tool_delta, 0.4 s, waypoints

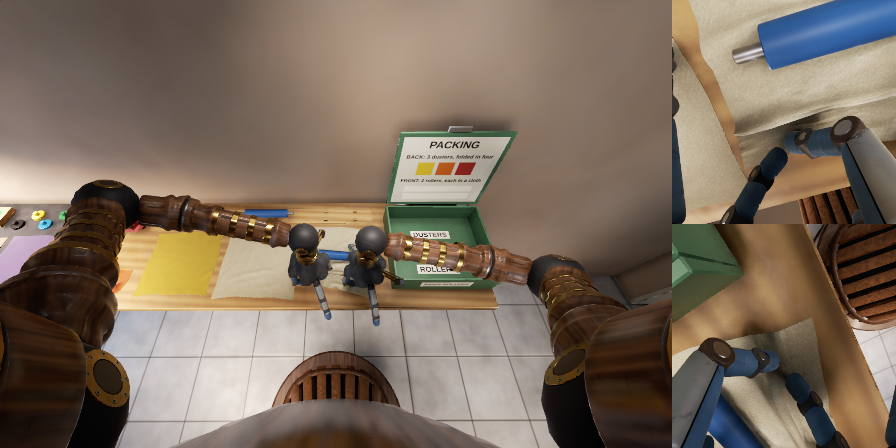R 90 858 330, 0 100 0, -97 0 -26, 16, tips 0 -20 174, 141 0 161, 0 15 173, -139 0 163. L -83 860 339, 0 100 0, 91 0 42, 3, tips 0 14 171, 137 0 165, 0 -8 168, -138 0 165. Base. Head 0 56. Camera 873, 0 83 56, 100 0 0

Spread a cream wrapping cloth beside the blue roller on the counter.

R500500500500500500517t500494505i504500497m500511506r493500495 L500500500500500500530t500512509i509500493m500482511r493500494 B500500500
